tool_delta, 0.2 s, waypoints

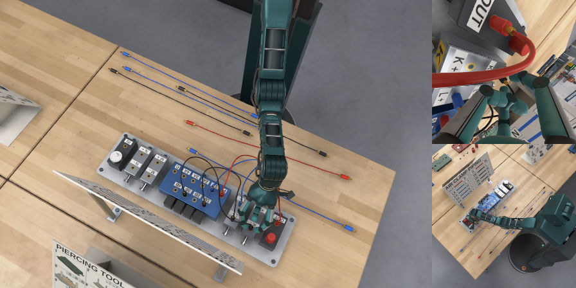R 139 1144 288, -25 73 -64, -27 -69 -67, 30, tips 0 29 106, 17 10 152, -17 10 153. Base. Camera 1233, 2 90 44, 100 -2 0

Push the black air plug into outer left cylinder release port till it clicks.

R500500499500500500501t500500500i500500500m500500500 B500500500
